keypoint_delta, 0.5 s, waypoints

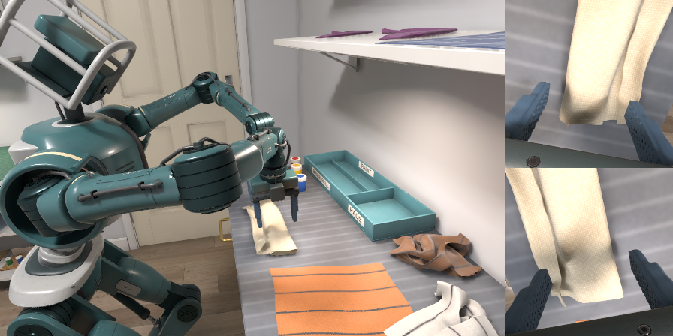R 31 437 699, 4 100 3, 99 -4 13, 79. L 11 437 834, 4 100 -2, -99 4 -13, 77. Base. Camera 498, -3 39 92, 100 7 0

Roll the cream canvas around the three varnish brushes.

R505531513491497495491504495 L507531491491497503491505504 B500500500
